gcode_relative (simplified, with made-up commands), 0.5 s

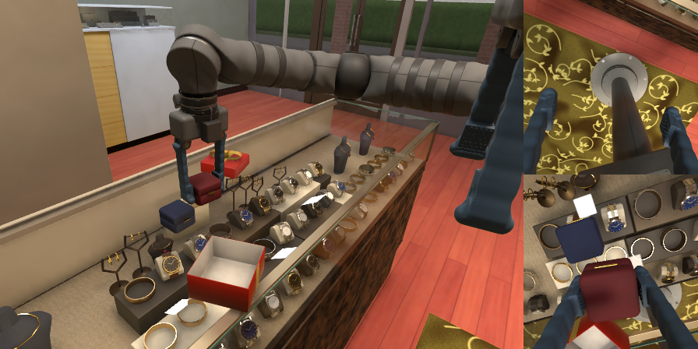R 621 -354 96, 1 -1 -100, -76 -65 0, 54. L 339 -33 302, 0 0 -100, -49 -87 0, 124. Camera 545 207 426, -6 -88 -47, -100 5 4

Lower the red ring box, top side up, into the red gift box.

T1 G91 G1 X-34.8 Y98.4 Z-4.6 A0.0 B0.2 C19.6 S48.6
